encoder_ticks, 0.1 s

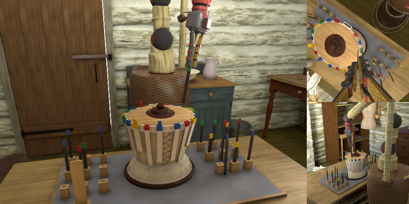R joints 10 -9 29 106 -14 50 -23, 477 -127 440, 3 -19 -98, -37 91 -19, 2. Torso joints 410. Base. Camera 1141 -643 551, -84 44 -32, 47 88 0
2159,1947,2384,3254,1891,2621,1784,2,410,0,0,2048

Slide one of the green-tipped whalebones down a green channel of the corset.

2155,1944,2387,3259,1890,2616,1789,0,410,0,0,2048
